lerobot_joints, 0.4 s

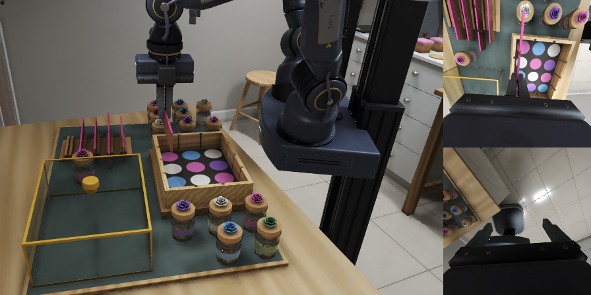R joints -12 13 11 91 -21 85 26, 414 -164 1124, 0 0 -100, 0 -100 0, 110. L joints 19 11 2 95 -21 69 -82, 410 386 1030, 0 0 -100, -95 -31 0, 2. Torso joints 509. Base. Camera 266 1158 1384, 2 -87 -48, -100 -6 7
{"right_j1.pos": -11.9, "right_j2.pos": 12.7, "right_j3.pos": 10.5, "right_j4.pos": 90.9, "right_j5.pos": -20.8, "right_j6.pos": 85.0, "right_j7.pos": 25.8, "right_grip.pos": 100, "left_j1.pos": 19.0, "left_j2.pos": 10.9, "left_j3.pos": 2.3, "left_j4.pos": 95.2, "left_j5.pos": -20.8, "left_j6.pos": 69.0, "left_j7.pos": -82.3, "left_grip.pos": 2, "t1.pos": 509.1, "forward.pos": 0.0, "left.pos": 0.0, "turn_left.pos": 0.0}

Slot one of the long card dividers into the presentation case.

{"right_j1.pos": -11.9, "right_j2.pos": 12.8, "right_j3.pos": 10.5, "right_j4.pos": 90.8, "right_j5.pos": -20.9, "right_j6.pos": 85.0, "right_j7.pos": 25.8, "right_grip.pos": 100, "left_j1.pos": 23.1, "left_j2.pos": 5.1, "left_j3.pos": -0.4, "left_j4.pos": 104.9, "left_j5.pos": -20.4, "left_j6.pos": 63.4, "left_j7.pos": -87.5, "left_grip.pos": 0, "t1.pos": 509.1, "forward.pos": 0.0, "left.pos": -0.1, "turn_left.pos": 0.0}
